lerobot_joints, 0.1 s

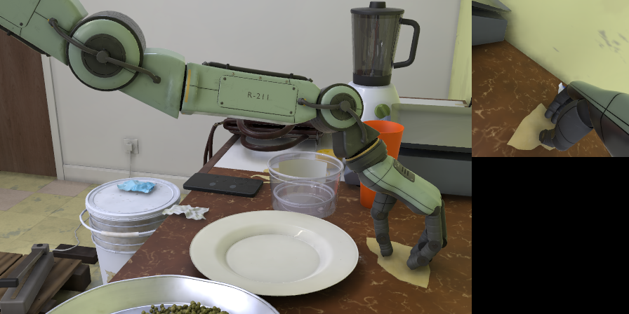R joints 23 48 32 -20 -48 35, 782 -335 19, 1 0 -100, 66 -75 0, 26, tips 19 29 149, 27 75 150, 5 73 150, -16 70 146. Torso joints 619. Camera 174 -873 460, 45 82 -34, 87 -48 -1
{"j1.pos": 23.1, "j2.pos": 48.4, "j3.pos": 31.7, "j4.pos": -20.0, "j5.pos": -47.6, "j6.pos": 34.6, "grip.pos": 22, "thumb_x.pos": 19.2, "thumb_y.pos": 29.2, "thumb_z.pos": 149.5, "index_x.pos": 26.7, "index_y.pos": 74.7, "index_z.pos": 150.2, "middle_x.pos": 5.3, "middle_y.pos": 73.2, "middle_z.pos": 149.9, "ring_x.pos": -16.1, "ring_y.pos": 70.3, "ring_z.pos": 145.6, "t1.pos": 619.5}

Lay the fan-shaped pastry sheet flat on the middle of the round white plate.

{"j1.pos": 23.0, "j2.pos": 48.6, "j3.pos": 29.8, "j4.pos": -20.7, "j5.pos": -46.3, "j6.pos": 35.4, "grip.pos": 11, "thumb_x.pos": 19.2, "thumb_y.pos": 38.2, "thumb_z.pos": 148.5, "index_x.pos": 26.7, "index_y.pos": 68.7, "index_z.pos": 150.2, "middle_x.pos": 5.3, "middle_y.pos": 68.2, "middle_z.pos": 149.9, "ring_x.pos": -16.1, "ring_y.pos": 65.3, "ring_z.pos": 145.6, "t1.pos": 619.0}
